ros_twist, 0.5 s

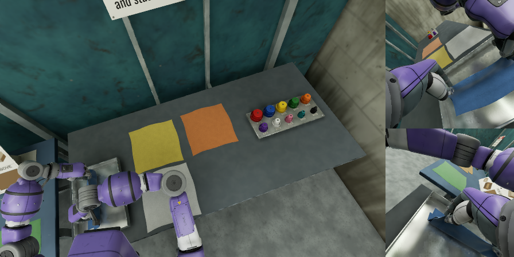R 429 175 88, 0 0 -100, 0 100 0, 0, tips 15 41 125, 23 54 125, 8 53 126, -10 43 55. L 599 174 93, 0 0 -100, 1 100 0, 0, tips 15 -43 122, 17 -57 123, 6 -45 62, -10 -44 55. Base. Camera 205 -284 989, 46 -8 -88, -30 -95 -8

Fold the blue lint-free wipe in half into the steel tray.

right_twist: {linear: {x: 0.000, y: -0.007, z: -0.008}, angular: {x: 0.00, y: 0.00, z: 0.00}}
right_gripper: {position: 0.000}
right_thumb: {thumb_x: 0.000, thumb_y: 0.000, thumb_z: 0.000}
right_index: {index_x: 0.000, index_y: 0.000, index_z: 0.000}
right_middle: {middle_x: 0.000, middle_y: 0.000, middle_z: 0.000}
right_ring: {ring_x: 0.000, ring_y: 0.000, ring_z: 0.000}
left_twist: {linear: {x: 0.000, y: -0.007, z: -0.008}, angular: {x: 0.00, y: 0.00, z: 0.00}}
left_gripper: {position: 0.000}
left_thumb: {thumb_x: 0.000, thumb_y: 0.000, thumb_z: 0.000}
left_index: {index_x: 0.000, index_y: 0.000, index_z: 0.000}
left_middle: {middle_x: 0.000, middle_y: 0.000, middle_z: 0.000}
left_ring: {ring_x: 0.000, ring_y: 0.000, ring_z: 0.000}
cmd_vel: {linear: {x: 0.000, y: 0.000}, angular: {z: 0.000}}
